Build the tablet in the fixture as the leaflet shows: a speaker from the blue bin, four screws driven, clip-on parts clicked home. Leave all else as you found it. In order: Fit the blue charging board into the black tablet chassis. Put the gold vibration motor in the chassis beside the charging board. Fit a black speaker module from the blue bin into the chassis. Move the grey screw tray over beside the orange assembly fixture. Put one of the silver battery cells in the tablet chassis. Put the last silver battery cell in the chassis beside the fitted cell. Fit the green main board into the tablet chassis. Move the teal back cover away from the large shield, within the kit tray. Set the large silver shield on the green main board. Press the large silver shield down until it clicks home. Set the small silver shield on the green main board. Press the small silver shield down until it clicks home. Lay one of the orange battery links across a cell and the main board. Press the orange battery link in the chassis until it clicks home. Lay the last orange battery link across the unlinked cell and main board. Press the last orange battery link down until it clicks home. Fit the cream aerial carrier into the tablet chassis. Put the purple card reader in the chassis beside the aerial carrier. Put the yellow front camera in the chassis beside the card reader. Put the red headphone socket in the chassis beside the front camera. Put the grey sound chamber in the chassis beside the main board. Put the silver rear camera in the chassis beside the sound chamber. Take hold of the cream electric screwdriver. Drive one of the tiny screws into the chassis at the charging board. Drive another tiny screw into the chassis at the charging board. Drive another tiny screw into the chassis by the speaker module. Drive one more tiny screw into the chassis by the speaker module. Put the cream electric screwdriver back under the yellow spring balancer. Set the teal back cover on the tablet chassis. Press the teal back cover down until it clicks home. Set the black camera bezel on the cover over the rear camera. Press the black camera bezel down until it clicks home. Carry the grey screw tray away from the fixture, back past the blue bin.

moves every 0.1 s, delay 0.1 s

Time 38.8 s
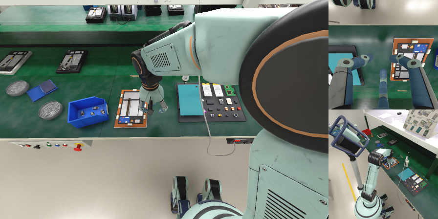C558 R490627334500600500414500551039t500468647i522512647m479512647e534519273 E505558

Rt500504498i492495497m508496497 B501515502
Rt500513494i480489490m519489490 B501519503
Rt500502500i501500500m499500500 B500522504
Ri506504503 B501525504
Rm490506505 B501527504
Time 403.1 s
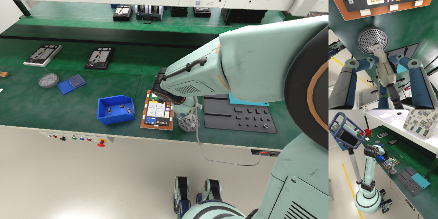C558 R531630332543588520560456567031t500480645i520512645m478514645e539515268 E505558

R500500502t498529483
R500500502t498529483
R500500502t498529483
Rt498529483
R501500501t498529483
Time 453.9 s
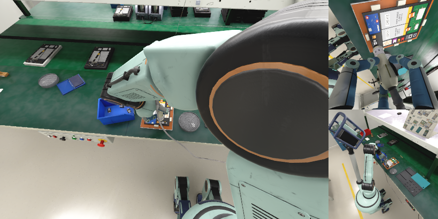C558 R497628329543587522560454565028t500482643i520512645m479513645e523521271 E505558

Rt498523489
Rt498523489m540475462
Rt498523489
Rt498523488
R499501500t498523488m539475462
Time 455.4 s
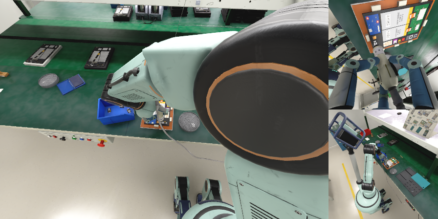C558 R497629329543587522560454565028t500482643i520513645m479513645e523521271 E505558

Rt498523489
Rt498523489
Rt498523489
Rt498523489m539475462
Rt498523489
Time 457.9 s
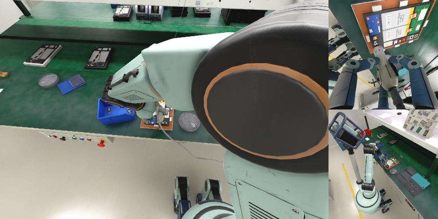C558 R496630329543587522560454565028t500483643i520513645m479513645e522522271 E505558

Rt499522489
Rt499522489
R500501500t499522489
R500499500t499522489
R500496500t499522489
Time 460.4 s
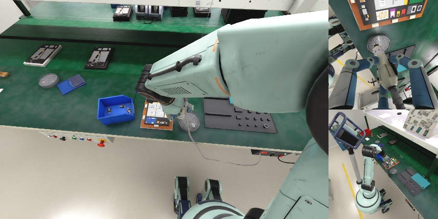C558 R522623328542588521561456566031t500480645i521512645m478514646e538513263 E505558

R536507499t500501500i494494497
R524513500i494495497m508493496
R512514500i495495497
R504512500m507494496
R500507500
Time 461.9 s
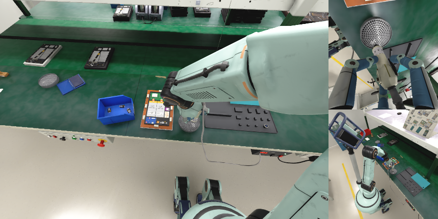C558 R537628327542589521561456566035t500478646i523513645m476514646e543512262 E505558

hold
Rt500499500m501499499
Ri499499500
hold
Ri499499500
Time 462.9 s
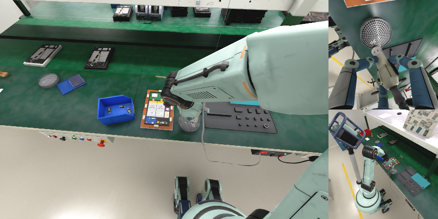C558 R537628327542589521561456566030t500479645i520512645m478513645e543512262 E505558

Rt500531480m538476468
hold
Rt500529482
hold
hold
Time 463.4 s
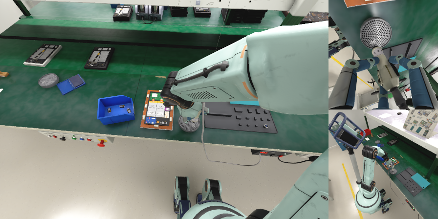C558 R537628327542589521561456566028t500481644i519512645m479513645e543512262 E505558

hold
R500502501502500500500
R499503502504500500500
R499503500504500500500
R499503497504500500500
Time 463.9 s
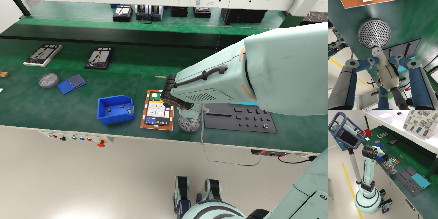C558 R536629328542588524561454565028t500481644i519512645m479513645e543512262 E505558

R500503498503500500500m537475468
R500504499
R500504500
R500503500
R500503500
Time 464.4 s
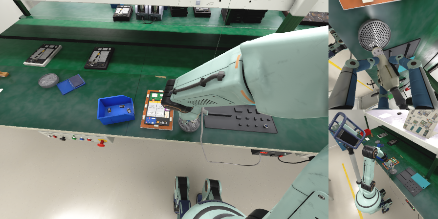C558 R536631327542587526561452563028t500481644i519512645m479513645e543512262 E505558

hold
R500501499
hold
hold
Ri464477469m537474467
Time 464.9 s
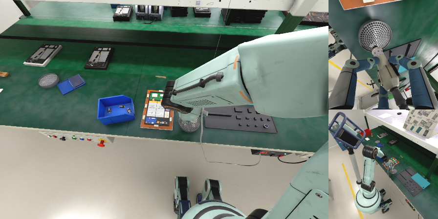C558 R536632327542587526561452563028t500481644i519512645m479513645e543513263 E505558

hold
hold
R494489500
R485478500
R470481500
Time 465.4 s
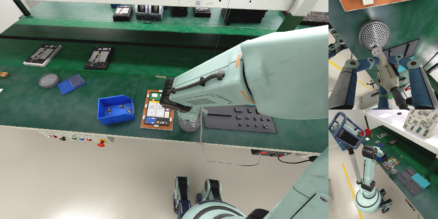C558 R534629327542587526561452563028t500481644i519512645m479513645e543512262 E505558

R457490501
R450496501
R452499501
R458501500
R465504500
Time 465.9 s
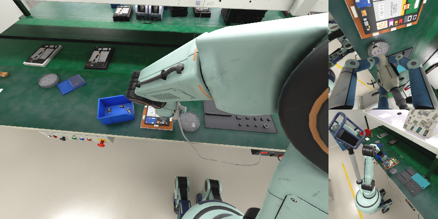C558 R511624328542587526561452563028t500481644i519512644m479513645e535515264 E505558

R479508500
R491510500
R498507500
hold
hold
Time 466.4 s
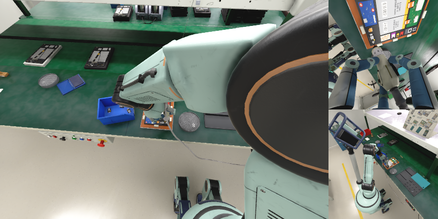C558 R504628328542587526561452563028t500481644i519512644m479513645e528518268 E505558

hold
hold
hold
R501501500
R502502500
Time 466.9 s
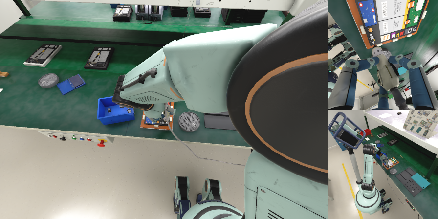C558 R504628328541587526561452563028t500481644i519512644m479513645e528518268 E505558

R501502500t499528483i465478470m537473467
hold
R499501500
hold
R500501500
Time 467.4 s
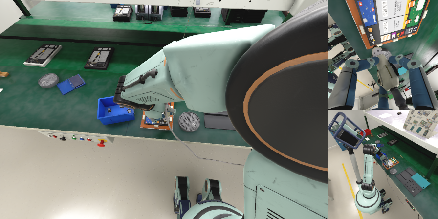C558 R504629328541587526561452563028t500481644i519512644m479512645e528518268 E505558

R500501500
R500502500
hold
R500501499
R500501499
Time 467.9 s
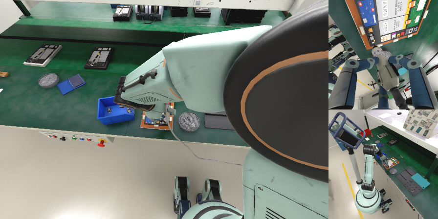C558 R504629329542587526561452563028t500481644i519512644m479512645e528518269 E505558

hold
hold
hold
hold
hold
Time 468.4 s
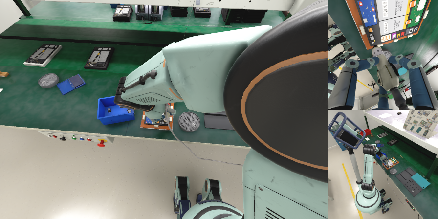C558 R504629328541587526561452563028t500481644i519512644m479512645e528518269 E505558

Rt499529483m537474466
hold
R499500500
hold
hold
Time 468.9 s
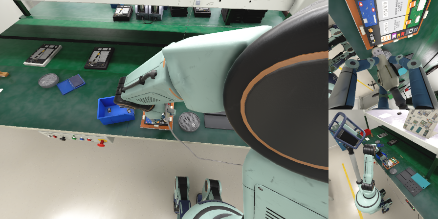C558 R504629328541587526561452563028t500481644i519512644m479512645e528518269 E505558

Rt499529483i466477471
hold
R500501500
hold
R500502500
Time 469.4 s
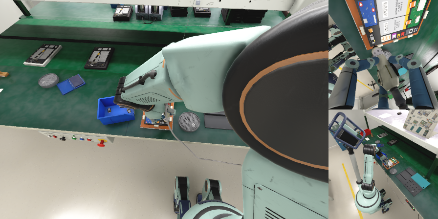C558 R504629328541587526561452563028t500481644i519512644m479512645e528519269 E505558

hold
R500502500
hold
R500502500
Rt499529483m537473465
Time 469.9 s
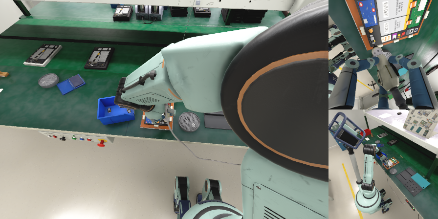C558 R504630329541587526561452563028t500481644i519512644m479512645e528519269 E505558

hold
R500502500
hold
Rt499528483
hold
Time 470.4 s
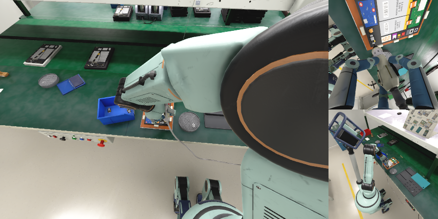C558 R504630329541587526561452563028t500481644i519512644m479512645e527519269 E505558

hold
hold
hold
hold
R500500500
R500498500
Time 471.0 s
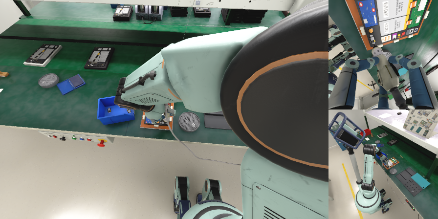C558 R504630329541587526561452563028t500481644i519512644m479512645e527519269 E505558

R500496500
R499493500t499529483i467477472
R499491500
R500491500
Rt499528483
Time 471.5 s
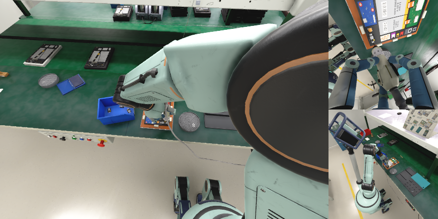C558 R504627329541587526561452563028t500481644i519512645m479512645e529518268 E505558

R500498500
hold
Rt499529483m538473464
hold
Rt499528484
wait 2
R502486500t499528483i467478472
R507474501t499528483
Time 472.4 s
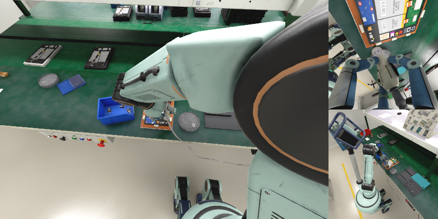C558 R504626328542587526561452563028t500481644i519511645m479512645e529517267 E505558

R524475503500498500500t499529483
R540482507500496500500
R550490509501496500500t499529483
R553496510501496499500t499529483
R554498510500496499500t499529483
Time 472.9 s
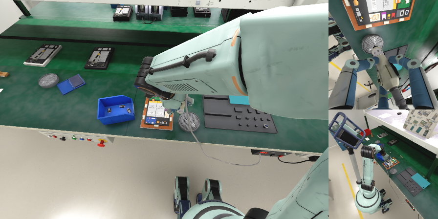C558 R522616331539587528558452566028t500481644i519512644m479512645e541511259 E505558

R554498509500496499500t499529483
R554499509500496499500t499529483
R555499509501496499500t499529483
R553498509501496500500t499529483
R554498509500496500500t499529483
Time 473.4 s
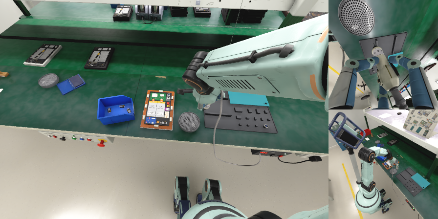C558 R552615336537587531552453571028t500481644i519512644m479512645e551508252 E505558

R554499510500496499500t499529483
R555499510501496499500t499529483
R555499510501496500500t499529483
R555499509501496500500t499529483
R555499510500496499500t499529483
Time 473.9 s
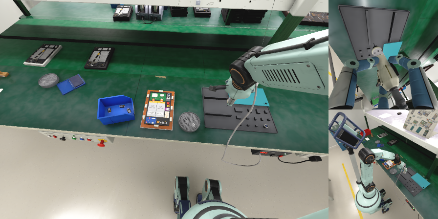C558 R581614341534588534547453575028t500481644i519512644m479512645e554508250 E505558

R554499510500496499500t499529483
R554499510501496500500t499529483m538473463
R555499509501496500500t499529483
R555499509500496500500t499529483
R553499509500496500500t499528484i468478473
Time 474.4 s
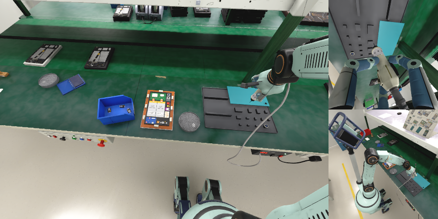C558 R610614346531588536541453578028t500481644i519512644m479512645e559510257 E505558

R545499508500497500500t499528484
R534500506501498500500t499528484
R518500503t499529483
R504499501t499529483
R487498503t499528484
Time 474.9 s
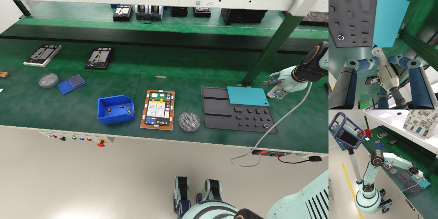C558 R627613348530588538537453580028t500481644i519512644m479512645e566514264 E505558

R474497505500500500500t499528484
R461495507t498528484
R453494509t498528484
R450494510t498528484
R448494510t498528484
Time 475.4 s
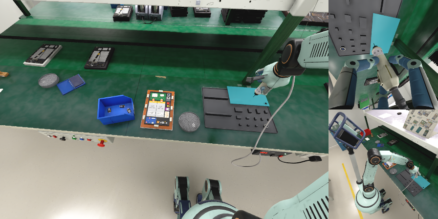C558 R609611352531587538537453580028t500481644i519512644m479512645e561512261 E505558

R449494510t498528484
R449494510t498528484
R449494510t498528484
R449494510t498528484
R454495509t498528484
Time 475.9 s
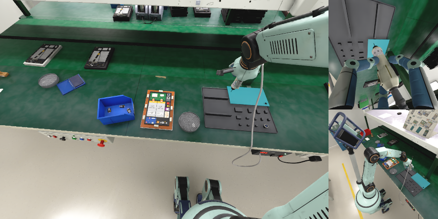C558 R582607358531587538537453580028t500481644i519512644m479512645e555511259 E505558

R462496508t498528484m538473463
R473497505t498528484
R482498503t498528484i469478473
R492499502t498528484
Rt498528485
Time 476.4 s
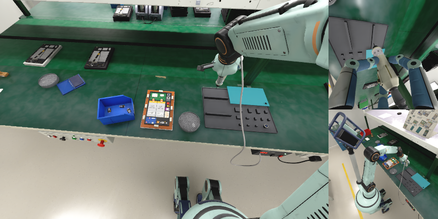C558 R566606362530588538537453580028t500481644i519511644m479512645e552511261 E505558

R500500500t498527485
Rt498528485
Rt498528484
Rt498528484
Rt498528484
Rt498528484i469478474
Rt499522489i475483482m532479475
Rt500508497i491493495m512491494
Rt500499500i501500500m499500500
Rt500497500i502501500m498501500
Rt500495500i504502500m497502500
Rt500479501i515508500m485508500
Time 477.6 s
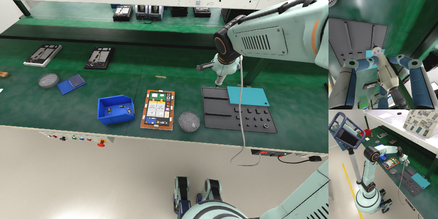C558 R566606362530588538537453580034t500479645i522514645m476514646e552512261 E505558

Rt500474501i519510500m481511500
Rt500483501i513507501m487508501
Rt500495501i505502501m496502501
Rm502499501
Rt500502500
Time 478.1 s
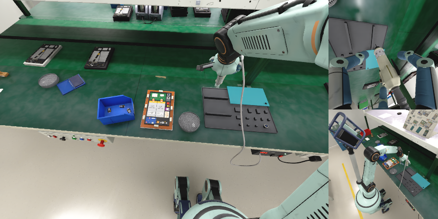C558 R566606362530588538537453580075t500454646i539523646m460523646e552512261 E505558

Rt500501500
Rt500494500i505503500m495503500
Rt500494500
hold
hold
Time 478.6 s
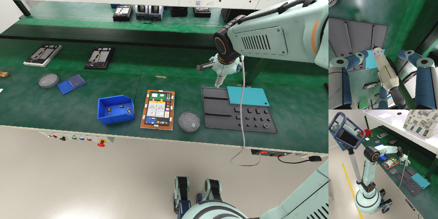C558 R566606362530588538537453580080t500451647i541524646m458524647e552512261 E505558

R499500498
R493500490
R486500481
R481500475
R480500474
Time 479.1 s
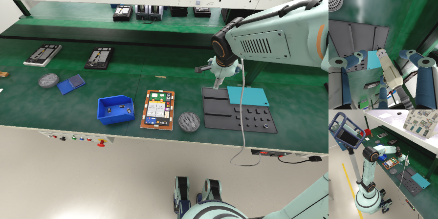C558 R563606358530588538537453580084t500450647i543525646m457525647e552510258 E505558

R480500474
R480500474
R481500474
R483501477
R490501487
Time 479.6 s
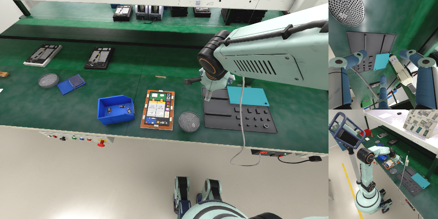C558 R552606344530587538537452580084t500450647i543525646m457525647e552507248 E505558

R497500496
hold
R500500500
R500500499
R499500491
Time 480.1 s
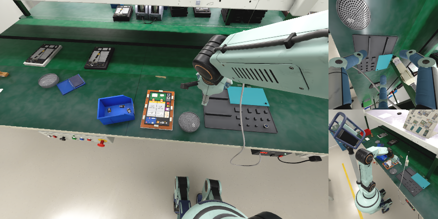C558 R549606340530588538537453580084t500450647i543525646m457525647e553507246 E505558

R499499480
R499497469
R499497463
R499497466
R499498472
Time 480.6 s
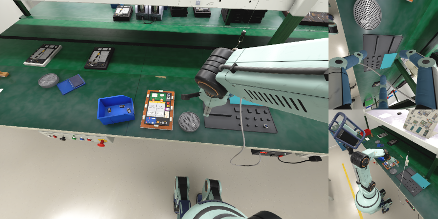C558 R548605326530587538537452580084t500450647i543525646m457525647e556505235 E505558

R499499484
hold
hold
hold
hold
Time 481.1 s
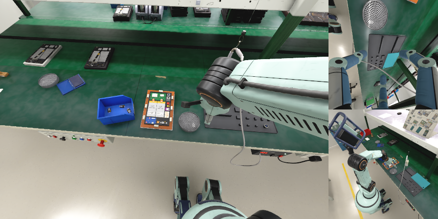C558 R548604321530587538537453580084t500450647i543525646m457525647e560505229 E505558

Rt500490501i508505501m492505500
Rt500469498i526515498m474515498
Rt500453488i542524489m458524489
Rt500455480i542524482m458524482
Rt500471483i528516483m472516483
Rt500488491
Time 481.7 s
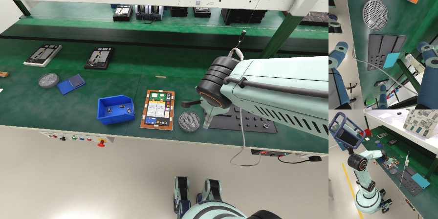C558 R548604321530588538537453580142t500404637i582547639m418547639e559505229 E505558

Rt500492494
Rt500494494
hold
R503500499500499501500t500505503i494497504m506497504
R514501494499495501500t500512509i489494508m512494508
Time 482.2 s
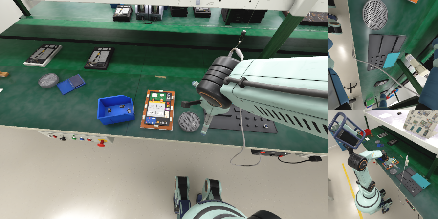C558 R548604321530588538537453580142t500391628i593554630m405555629e559505229 E505558

R526501488498490501500t500511509i489494508m511494508
R535502483497486502500t500512509i490494507m510494508
R538502481496485502500t500503502i497498502m504497503
R540502482496485501500t500513506i484490508m518490509
R539502483496485500500t500503502i498499502m503498502
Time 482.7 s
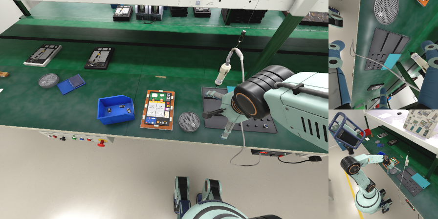C558 R561605314519590539523458588142t500406639i581546639m418547639e556505215 E505558

R538502483496485500500m500500501
R538502483496484500500t500498500
R542502481496483500500t500499500
R545503480495482500500
R550504480495481499500
